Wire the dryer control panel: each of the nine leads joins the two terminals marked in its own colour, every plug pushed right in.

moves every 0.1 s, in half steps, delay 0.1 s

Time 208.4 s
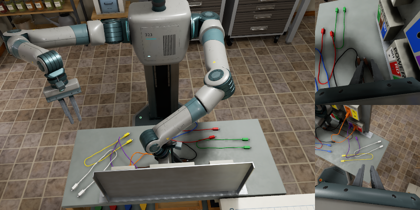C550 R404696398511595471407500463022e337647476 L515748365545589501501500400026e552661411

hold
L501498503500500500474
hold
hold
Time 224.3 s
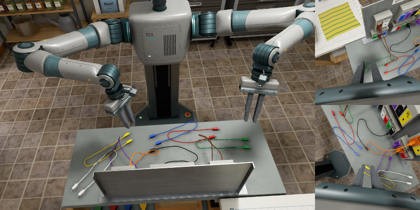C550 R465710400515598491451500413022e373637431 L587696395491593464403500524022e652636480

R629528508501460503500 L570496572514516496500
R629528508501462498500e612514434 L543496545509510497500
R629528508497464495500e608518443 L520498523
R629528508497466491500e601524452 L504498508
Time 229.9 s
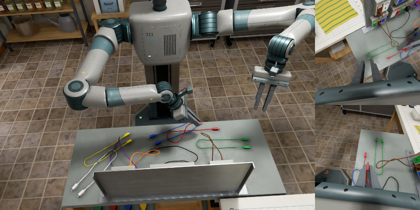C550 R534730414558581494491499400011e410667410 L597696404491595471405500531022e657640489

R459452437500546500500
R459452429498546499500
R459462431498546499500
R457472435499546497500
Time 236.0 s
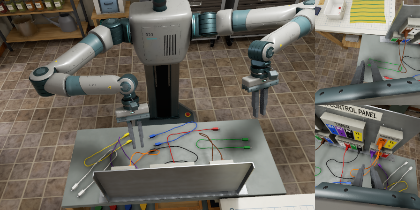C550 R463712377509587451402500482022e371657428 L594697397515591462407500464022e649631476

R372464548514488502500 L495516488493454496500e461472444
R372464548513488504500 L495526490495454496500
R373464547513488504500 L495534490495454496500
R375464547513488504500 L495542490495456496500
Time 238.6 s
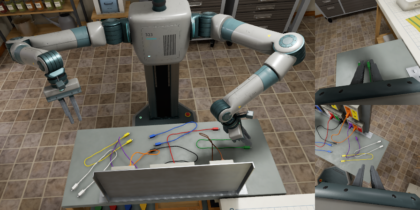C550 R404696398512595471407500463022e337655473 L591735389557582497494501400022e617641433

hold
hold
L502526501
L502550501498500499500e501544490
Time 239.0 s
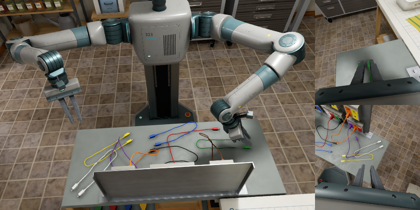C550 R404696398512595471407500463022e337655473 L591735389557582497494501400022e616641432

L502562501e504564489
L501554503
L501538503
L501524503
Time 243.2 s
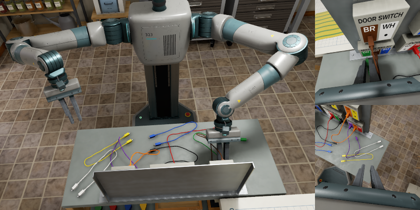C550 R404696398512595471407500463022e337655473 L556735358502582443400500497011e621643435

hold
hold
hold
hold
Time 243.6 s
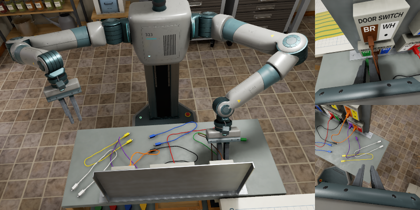C550 R404696398512595471407500463022e337655473 L556735358502582443400500497011e621643435

L501498496
L502498488
L501498482
L502498480
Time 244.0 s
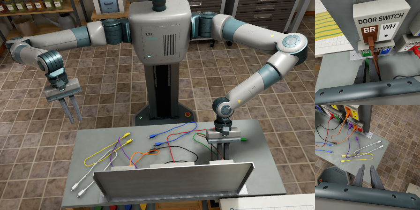C550 R404696398512595471407500463022e337655473 L556735356502582443400500497011e620643435

L502498480
L503498478
L503498470
L503500463
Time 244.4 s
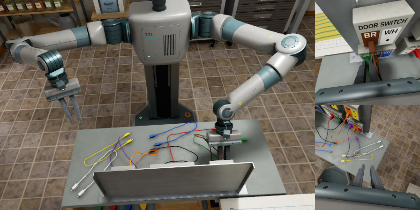C550 R404696398512595471407500463022e337655473 L556735354502583444400500497011e619644434

L502500465
L503498476496500501500
L503498490e500500500
L503498505e508496507
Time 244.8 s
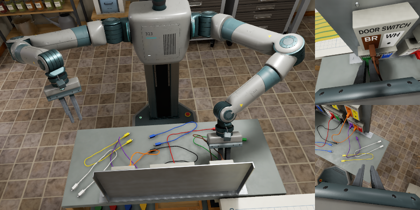C550 R405696398512595471407500463022e337655473 L556735352502584445400500497011e618644433

L502498507
hold
hold
hold
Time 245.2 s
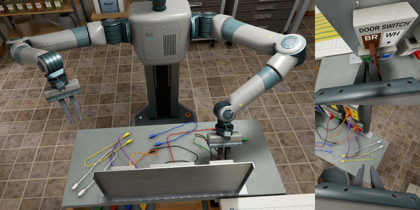C550 R404696397511595471407500463022e337655473 L556735352502583444400500497011e619643434

hold
hold
hold
L500498506500500500511
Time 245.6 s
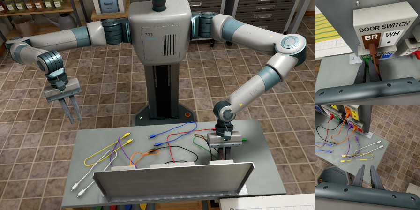C550 R404696398512595471407500463022e337655473 L556735352502582443400500497011e619643434

hold
hold
hold
L502498501
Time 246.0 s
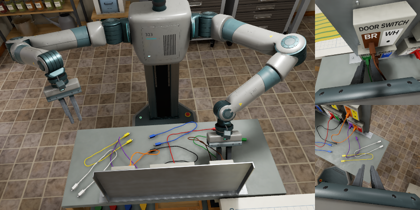C550 R404696398512595471407500463022e337655473 L556735353502582443400500497022e619643434

L503486511500498500500
L504468526500496500500
L509450545500486500500
L517444560502472501500
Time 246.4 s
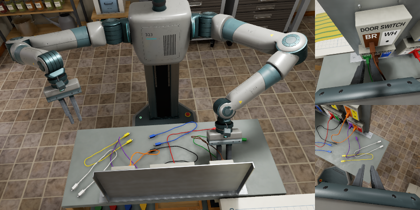C550 R404696398512595471407500463022e337655473 L556731357503582444400500494022e621641436

L526454565504462501500e499466510
L530470559504456501500
L533482550506454502500
L535490544506452502500
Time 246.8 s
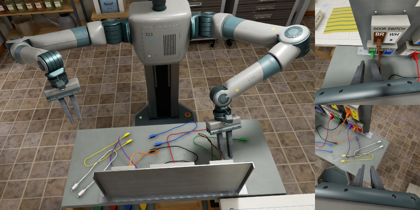C550 R404696398512595471407500463022e337655473 L561725367516584448405499469022e621636437

L535496542506452502500
L536498545504452501500e484492491
L536500545504452501500
L538500545504452501500
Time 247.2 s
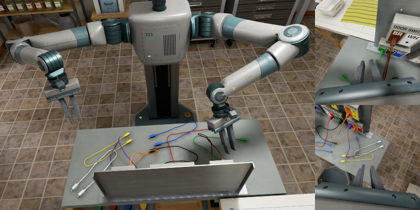C550 R404696398512595471407500463022e337655473 L567724374529585456418499443022e619634436

L538502545504452501500
L542502548503452503500
L545506551503452503500
L549508557503452503500e514508509
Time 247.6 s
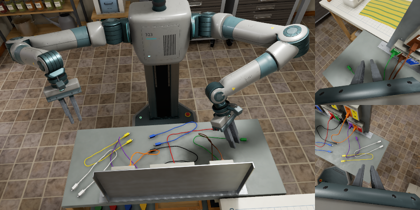C550 R404696398512595471407500463022e337655473 L574725382539587468438499422022e620635437

L553514560503452503500e519508512
L554518563503454505500e526510518
L554526563503454505500
L551532560503454505500
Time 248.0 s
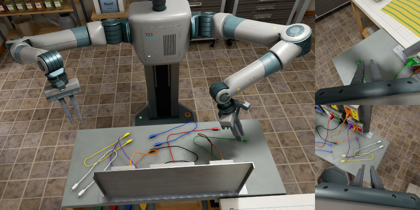C550 R404696398512595471407500463022e337655473 L583728392543588481462499407022e625637440

L540536548503458503500
L527536534501464503500
L515528519501476503500
hold
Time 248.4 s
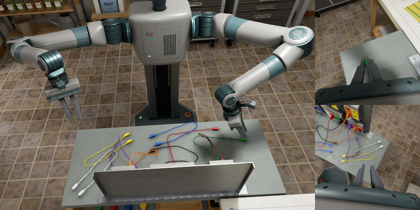C550 R404696398512595471407500463022e337655473 L589735399545589493484500401022e628641441

L503504503500496500500
hold
hold
hold
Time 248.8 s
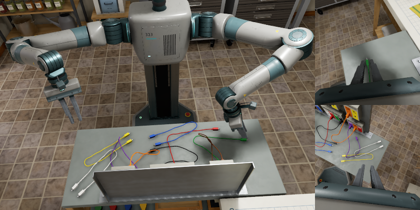C550 R404696398512595471407500463022e337655473 L589735399545589494486500401022e628642441

L503526503500498500500
L506550506
L508562507
L505554504e504552493
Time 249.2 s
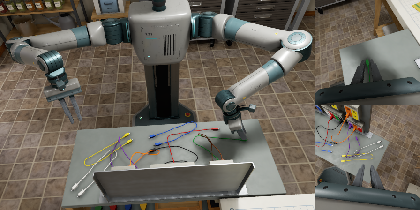C550 R404696398512595471407500463022e337655473 L590742399545589494487500401022e628646440

L503538503e504542495
L501524503e503532497
L501510503
hold
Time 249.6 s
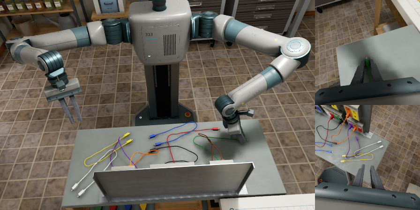C550 R404696398512595471407500463022e337655473 L590748400545589494487500401022e628652440

hold
hold
L501500503500500500478
hold
hold
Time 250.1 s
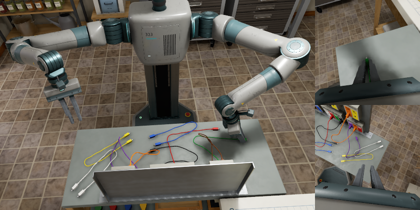C550 R404696398512595471407500463022e337655473 L590748400545589494487500401011e628652440

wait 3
L485478508500506500500
L466456515500514500500
L444444520500526500500
L432448525500536500500
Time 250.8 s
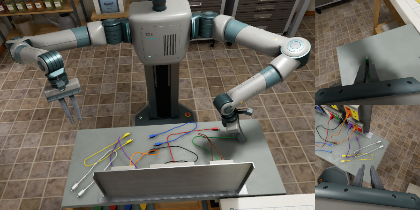C550 R405696398511595471407500463022e337655473 L586743401545589492482500402011e627649439

L425462527500544500500e470470480
L423472526500546500500
L423480525502546501500
L424484523502548501500
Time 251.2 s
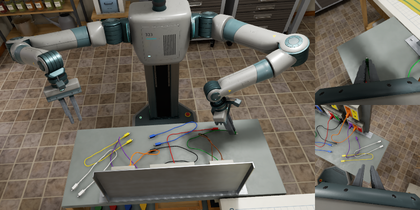C550 R404696398512595471407500463022e337655473 L573737405541589480457500410011e621645435

L425488521501548503500
L425490521499548502500e458488474
L421492520499548502500
L419492517500548500500
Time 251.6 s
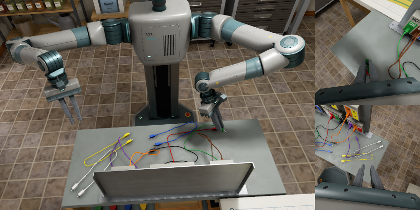C550 R404696398511595471407500463022e337655473 L559735409533589469433500426011e614642431

L414494515502548501500
L410494512500548500500
L403494508499548502500e437492468
L397494502499548502500e430488468
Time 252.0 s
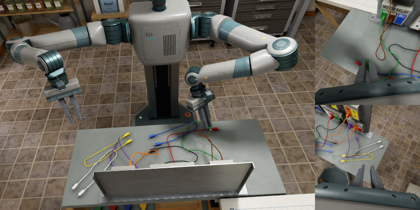C550 R404696398511595471407500463022e337655473 L544734411523589461414500449011e604641425

L388490497501548503500
L383484487500546500500
L391464466500540500500
L409444443499532502500
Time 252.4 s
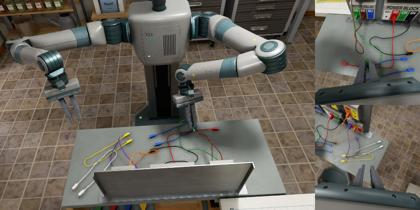C550 R404696398511595471407500463022e337655473 L524732409512589457403500475011e591638420

L427434419499522502500e474454504
L438440401499516502500
L441462387499514502500
L441488379499512502500
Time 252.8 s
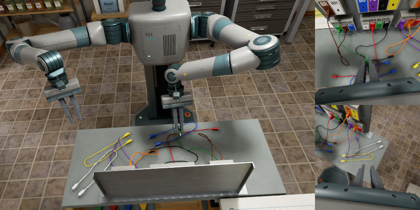C550 R404696398511595471407500463022e337655473 L510722395505590456401500489011e586632420

L443516378497510501500e455532478
L449536382497508501500e449546474
L459552387497506501500e451554475
L472560393497506501500e457564476
